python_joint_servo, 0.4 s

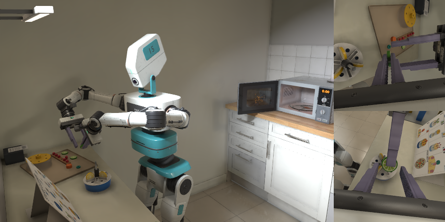R joints 112 61 -107 108 -44 59 -55, 432 -121 225, 0 71 -70, 100 0 0, 58. L joints 109 28 -103 102 -55 41 62, 434 -93 224, 1 -71 -70, 0 -70 71, 8. Torso joints 387. Base. Camera 1006 1203 778, -64 -72 -27, -74 67 -3
right.servo_j([1.956, 1.068, -1.868, 1.888, -0.764, 1.028, -0.965])
right.gripper.move(0.058)
left.servo_j([1.896, 0.482, -1.793, 1.783, -0.964, 0.713, 1.085])
left.gripper.move(0.008)
torso.move(0.387)
base.move(0.000, 0.000, 0.000)

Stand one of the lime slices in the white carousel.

right.servo_j([2.079, 1.212, -1.920, 1.908, -0.836, 1.179, -0.834])
right.gripper.move(0.055)
left.servo_j([2.065, 0.478, -1.892, 1.824, -0.978, 0.769, 1.371])
left.gripper.move(0.007)
torso.move(0.389)
